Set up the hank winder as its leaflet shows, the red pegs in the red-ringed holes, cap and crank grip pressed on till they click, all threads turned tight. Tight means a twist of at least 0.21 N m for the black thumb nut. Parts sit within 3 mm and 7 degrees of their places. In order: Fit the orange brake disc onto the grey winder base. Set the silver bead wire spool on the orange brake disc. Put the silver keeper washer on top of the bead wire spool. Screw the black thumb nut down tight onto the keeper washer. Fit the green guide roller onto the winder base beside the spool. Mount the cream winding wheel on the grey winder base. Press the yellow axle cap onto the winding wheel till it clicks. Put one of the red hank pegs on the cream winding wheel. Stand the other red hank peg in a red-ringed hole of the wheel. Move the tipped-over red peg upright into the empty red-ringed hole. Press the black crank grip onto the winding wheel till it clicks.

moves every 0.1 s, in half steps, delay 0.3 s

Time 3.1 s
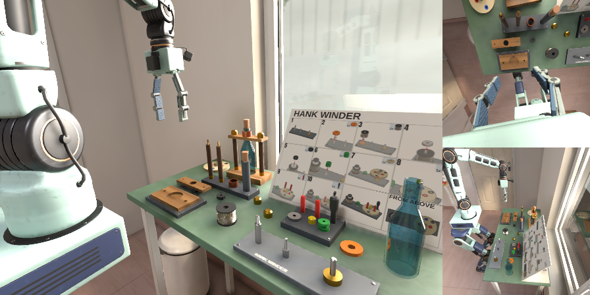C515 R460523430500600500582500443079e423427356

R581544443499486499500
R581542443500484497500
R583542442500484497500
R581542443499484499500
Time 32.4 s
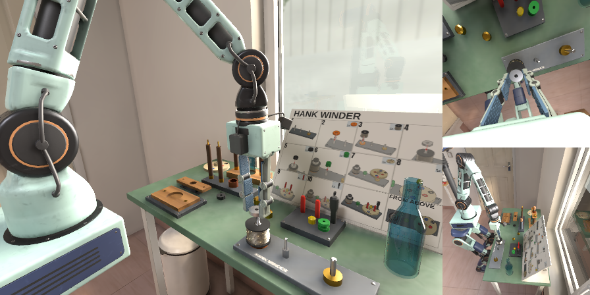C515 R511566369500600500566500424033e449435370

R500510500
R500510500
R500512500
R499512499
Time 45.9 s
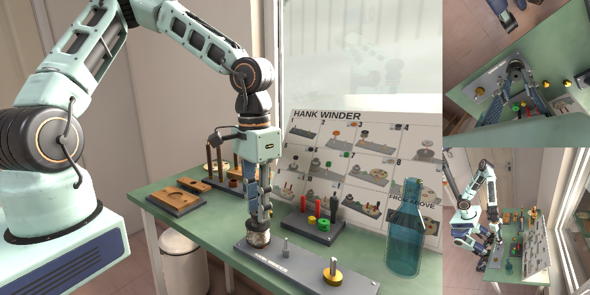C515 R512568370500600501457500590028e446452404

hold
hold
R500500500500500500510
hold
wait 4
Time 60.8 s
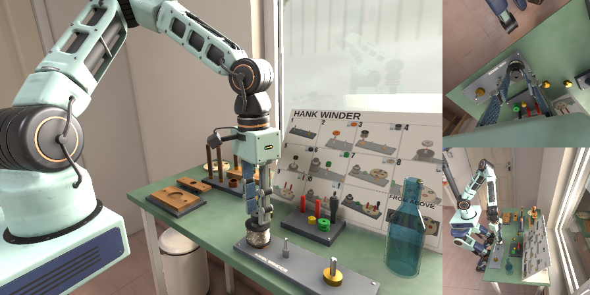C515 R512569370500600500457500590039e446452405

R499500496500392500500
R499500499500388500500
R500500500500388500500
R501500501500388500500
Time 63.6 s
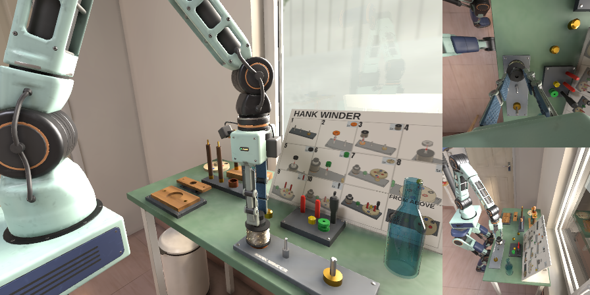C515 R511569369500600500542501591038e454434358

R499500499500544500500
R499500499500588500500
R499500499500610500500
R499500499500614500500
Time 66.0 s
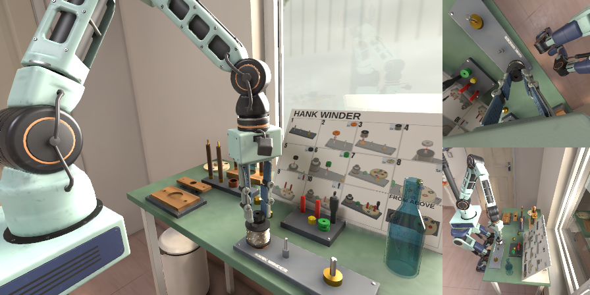C515 R511569370500600501403500474029e449440386

R499504493497614500500
R497504494499608501500
R497504494499570501500
R497504494497528500500
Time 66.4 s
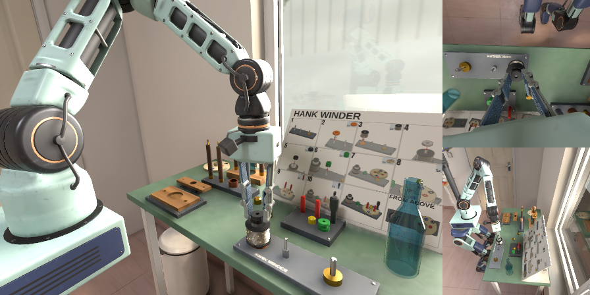C515 R511569370500600501417500556029e447447397

hold
hold
R500500500500500500500
hold
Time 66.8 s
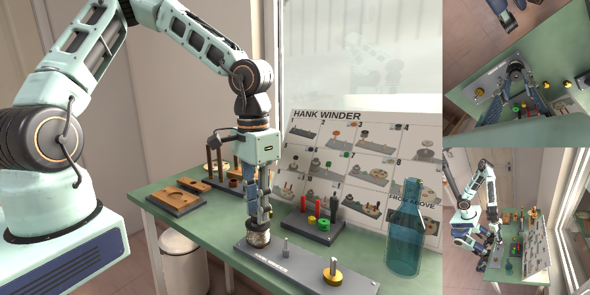C515 R511569370501600501457499590029e446451404

hold
hold
R500500500500498500510
hold
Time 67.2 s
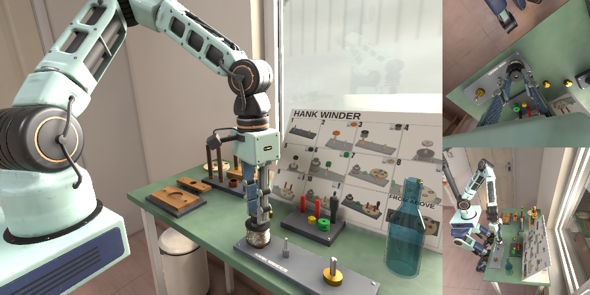C515 R511569370501600501458500591029e446451404

R500500500500500500500
hold
R500500500500498500500
R500502497499464501500
R499502496497420503500
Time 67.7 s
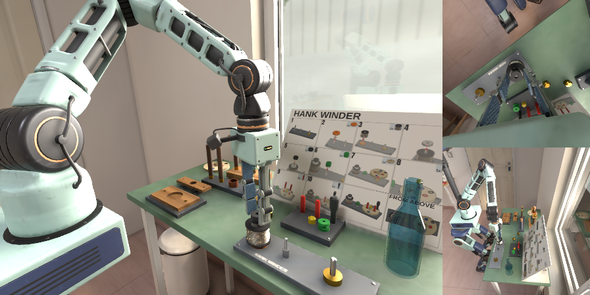C515 R511569370501600501457500590039e446451404

R499502496499396501500
R500500500500390500500
R500498500500386500500
R500498500500386500500
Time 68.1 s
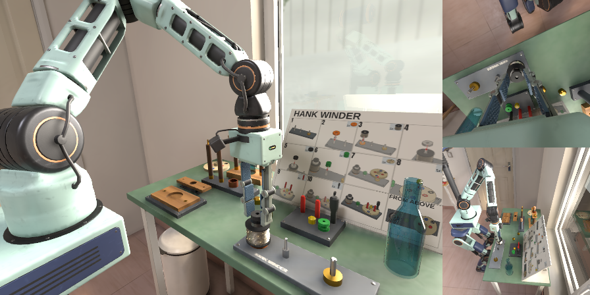C515 R511569369499600500426500567039e447447398

R500500500500386500500
R500500500500388500500
R500500500500388500500
R500500500500388500500e505486465
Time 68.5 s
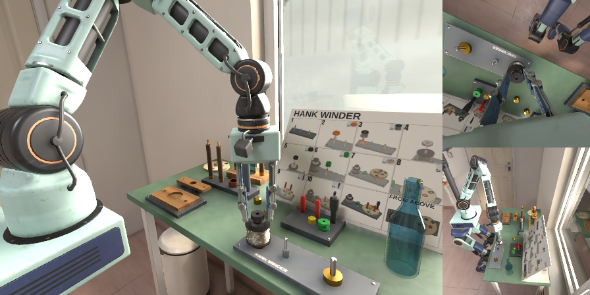C515 R511569369500600500400500500039e448442389

R500498500500390500500
R501498501500388500500
R500500500500388500500
R500500500500388500500
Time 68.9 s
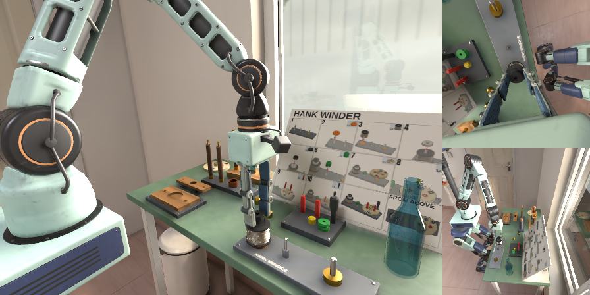C515 R511570369500600499435499424039e450438380

R500500500500388500500
R500500500500388500500
R500500500500390500500
R500500500500388500500
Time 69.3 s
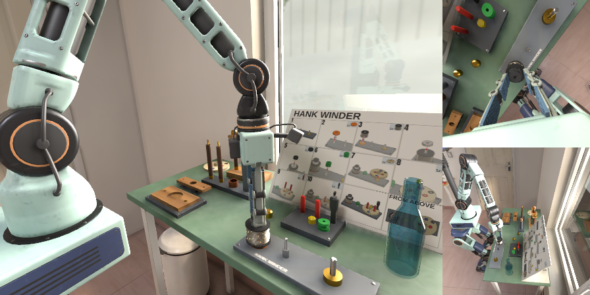C515 R511570369500600500513500401039e451436372

R500500500500388500500
R500500500500388500500
R500500500500388500500e503498486
R500500500499388499500
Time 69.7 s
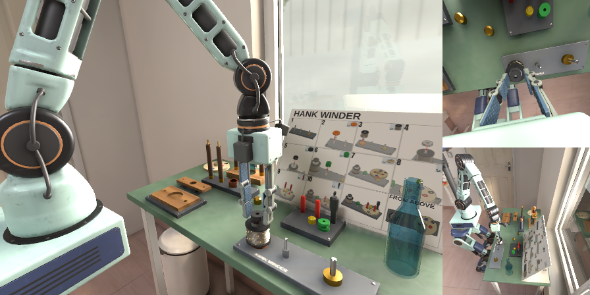C515 R511570369500600500583500445039e452435366

R499500501499388499500
R500500500500388500500
R500500500500386500500
R500498500500390500486
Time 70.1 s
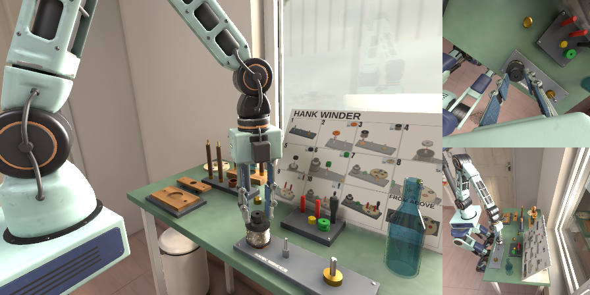C515 R511570369500600500597500526039e453434362

R500498500500422500500
R500500500500466500500
hold
hold
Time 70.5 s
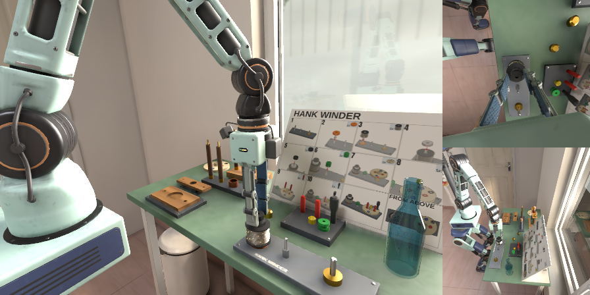C515 R511570369500600500545500589039e454434358

hold
R499500499500548500500
R499502499500596500500
R499502499500612500500
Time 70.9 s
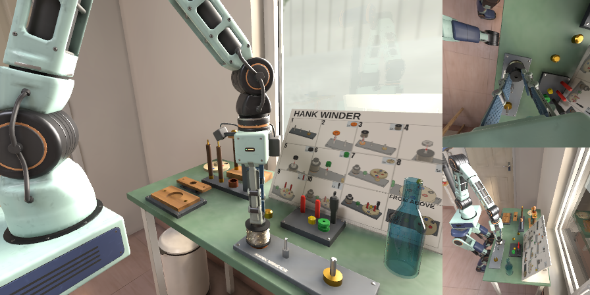C515 R512569369500600500531500595028e454434357

R499502499501614501500
R499502499501614501500
R499502499500614500500
R499502499500614500500e495504530
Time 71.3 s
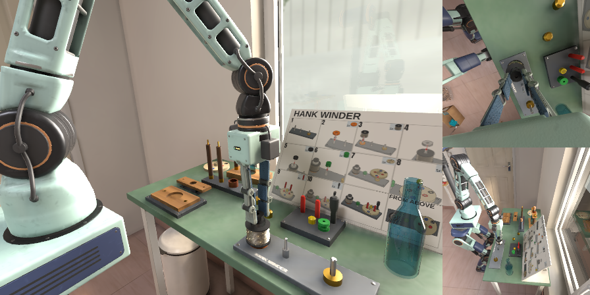C515 R511569369500600500583500556028e454434360

R499502499500612500500
R500502500499612501500
R501502499500614503500
R501502499501614501500
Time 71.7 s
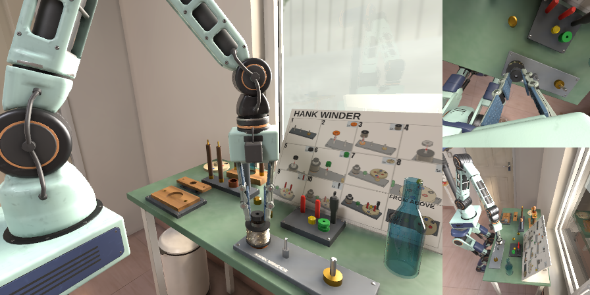C515 R511569369500600500597500474028e452434364

R500502497500608500500
R500502497500582500500
R500502497500554500500
R500502497500540500500
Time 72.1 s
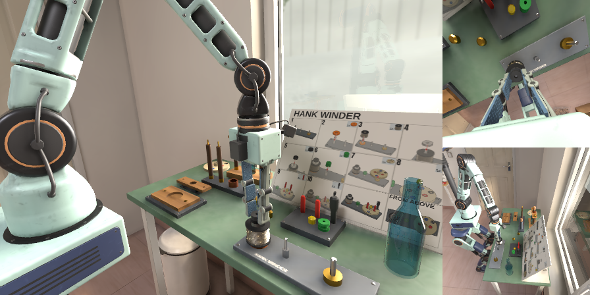C515 R511569370500600500546500411028e452435370

R501502496500538500500
R501502496500536500500
R501502496500542500500
R501502496500568500500
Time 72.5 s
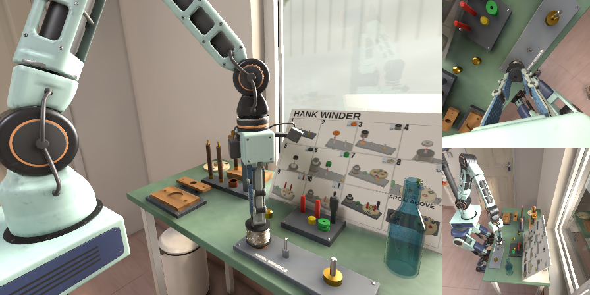C515 R511569370500600500505500400028e451436373

R501502496500596500500e495512535
R501502496500608500500
R501502496499608501500
R501502496499582501500
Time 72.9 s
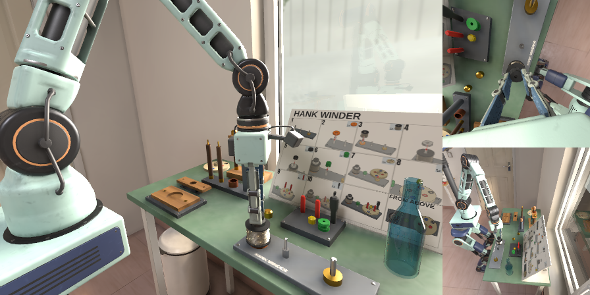C515 R511569370500600500462500407028e450437376

R500502494497554500500
R500502494497540500500
R500502494499538499500
R500502494500536500500
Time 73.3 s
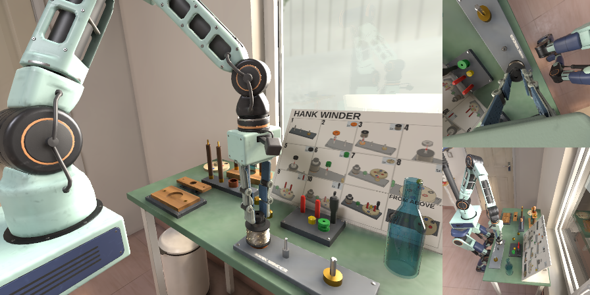C515 R511569370500600501412500452028e449439383

R500502494499542501500
R500504494499568501500
R500504494497596500500
R500504494499610501500e495532558
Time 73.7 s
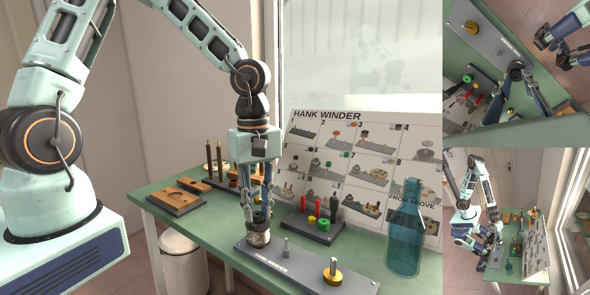C515 R511569370500600501402500480028e449440386

R500500503500462500500
hold
hold
hold
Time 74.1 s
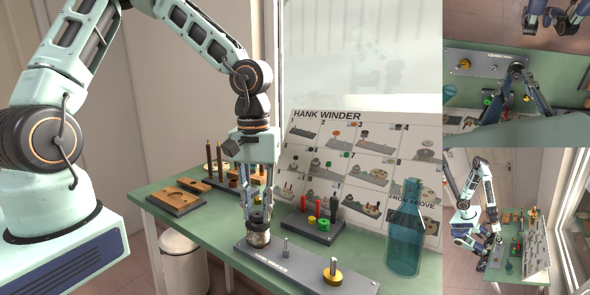C515 R511569369500600500407500537030e448445394

hold
R500500500501500499490
hold
hold
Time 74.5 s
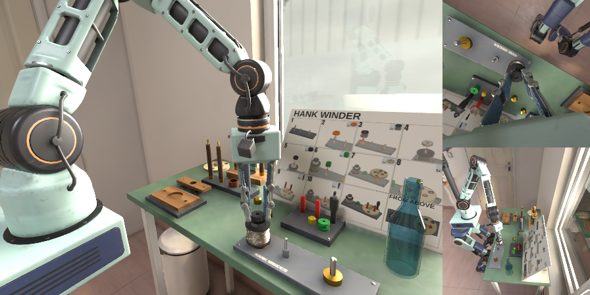C515 R511570370500600500400500503028e448442390

R500500500500500500500
R500500500500504500500
R500500500500514500500
R500500500500524500500
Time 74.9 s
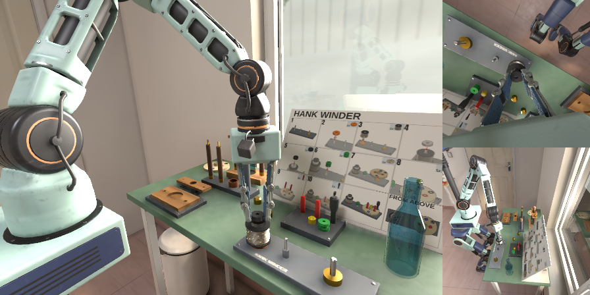C515 R511570370500600501400500503028e448442390

R500500500500528500500
R500500500500524500500
R500500500500514500500
hold
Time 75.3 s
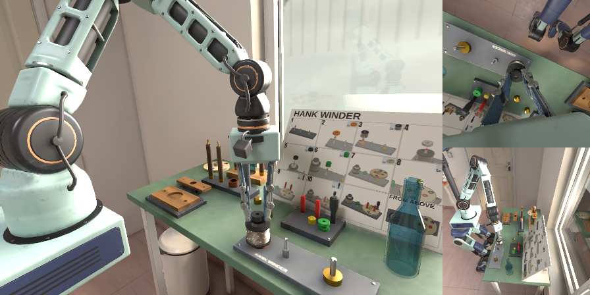C515 R511569370500600501401500514028e448443391

R500500500500504500500
hold
hold
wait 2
R500500500500504500510
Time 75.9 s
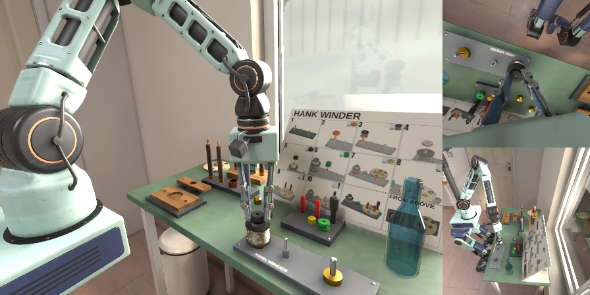C515 R511569370500600501402500521028e448443392

hold
hold
hold
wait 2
R503482500
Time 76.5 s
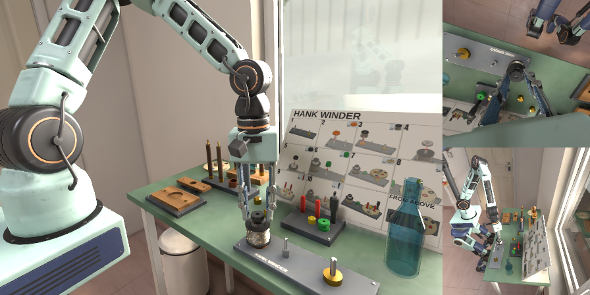C515 R511569370500600501403500523038e448443392

R508466500
R534466506500498500500
R562476512
R585490515501496501500
R599498515500496500500
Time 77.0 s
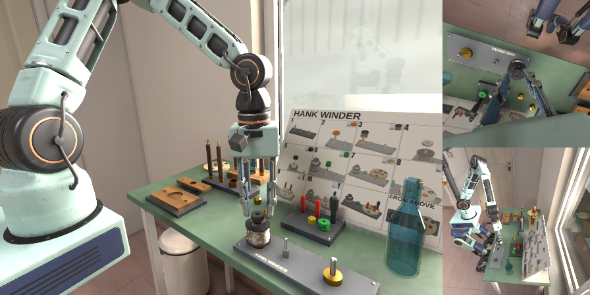C515 R512566370500600501403500523038e446442391

R604504515500496500500
R602510518500496500500
R590528515501496499500
R576544512501496499500
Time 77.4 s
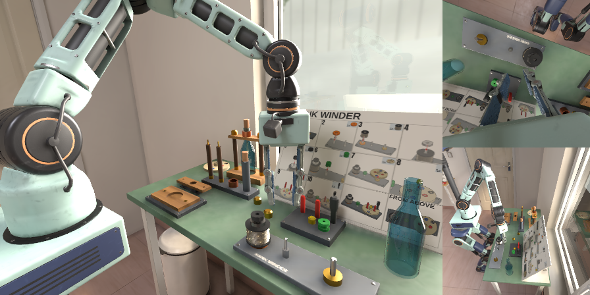C515 R530562373500600500402500520038e457449394

R547550508
R520546503
R504530501
R500514500
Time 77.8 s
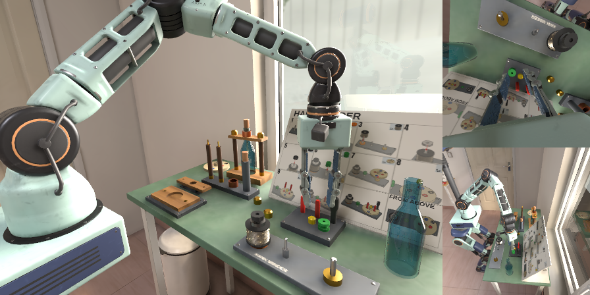C515 R549568376498600500402498517038e473462396

R497504500
hold
R501500501
hold
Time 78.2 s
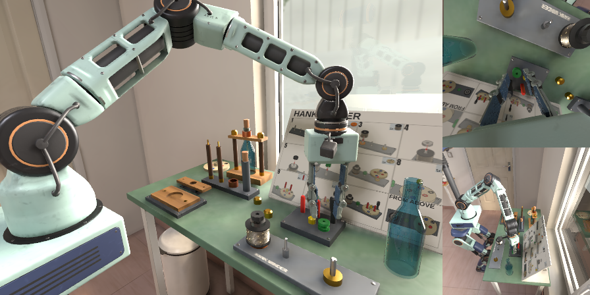C515 R552575376499600500401499517038e476466396

hold
hold
R500516503
R500532506499498499500
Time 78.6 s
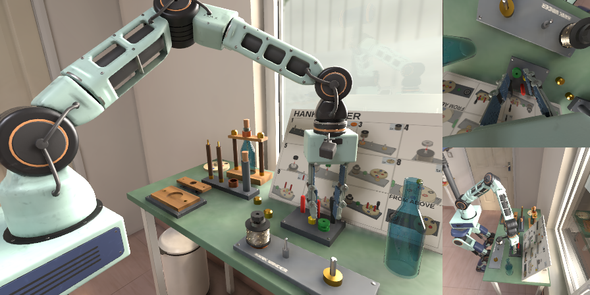C515 R552575376499600501401499517038e476466396

R500538506
R500532503
R500522500
R500512500
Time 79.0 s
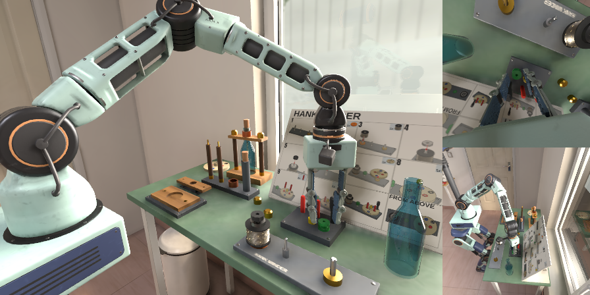C515 R552579377500600500401500516038e477468397

hold
hold
R500500500500500500481
hold
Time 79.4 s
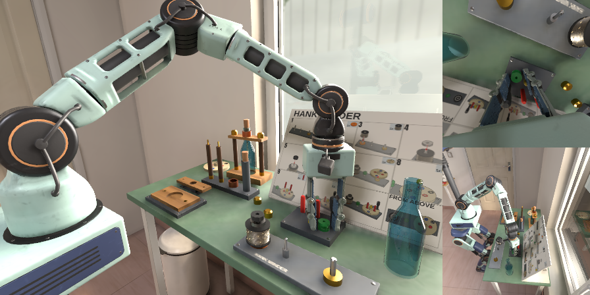C515 R552584377500600500401500516038e479470397

hold
hold
hold
hold
hold
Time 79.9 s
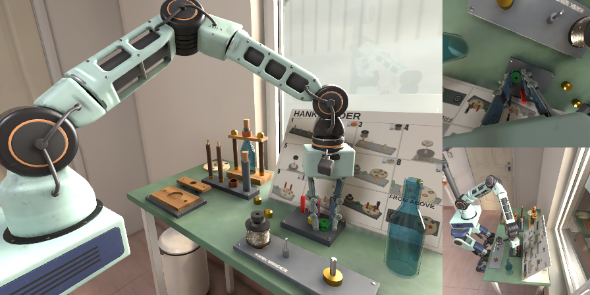C515 R552584377500600500401500516025e479470397

hold
R497488497
R490476493500494500500
R478474483500472500500
R465478476500452500500
